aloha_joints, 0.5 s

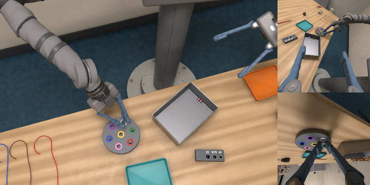R joints 81 75 -100 121 -117 46 172, 500 -269 44, 41 41 -82, -71 71 0, 10. L joints 27 44 -10 143 -120 92 -15, 381 89 243, 25 -81 -53, -86 -44 26, 124. Camera 783 -224 937, -40 2 -92, 9 100 -2
[0.467, 0.774, -0.183, 2.496, -2.096, 1.611, -0.268, 1.00, 1.411, 1.309, -1.753, 2.112, -2.040, 0.806, 3.009, 0.08]

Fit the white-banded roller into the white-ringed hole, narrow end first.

[0.467, 0.774, -0.183, 2.496, -2.096, 1.611, -0.269, 1.00, 1.381, 1.301, -1.734, 2.108, -2.067, 0.810, 3.021, 0.18]
